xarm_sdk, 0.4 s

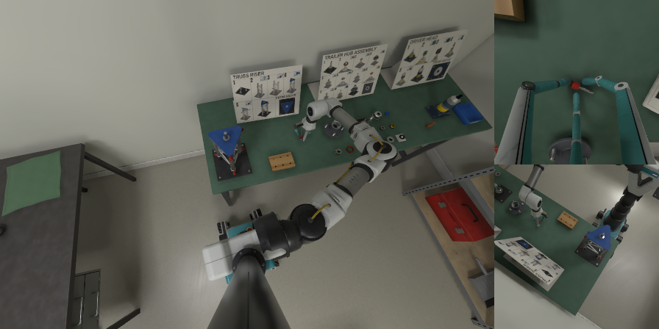R 513 -538 816, 4 -3 -100, 87 -49 5, 28, tips 0 -21 199, 18 10 200, -18 10 199. Base. Camera 54 -29 1866, 34 -11 -93, -31 -95 -1
arm.set_servo_cartesian([513.2, -537.8, 815.7, 177.2, 0.1, 60.8])
arm.set_gripper_position(138)
arm.move_thumb(0.0, -20.8, 199.4)
arm.move_index(17.6, 10.0, 199.5)
arm.move_middle(-17.9, 10.4, 199.2)
base.move(0.0, 0.0, 0.0)

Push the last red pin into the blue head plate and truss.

arm.set_servo_cartesian([513.7, -537.9, 813.3, 177.1, 0.1, 61.0])
arm.set_gripper_position(116)
arm.move_thumb(0.0, -19.8, 199.4)
arm.move_index(12.6, 7.0, 200.5)
arm.move_middle(-13.8, 7.4, 200.2)
base.move(0.0, 0.1, 0.0)
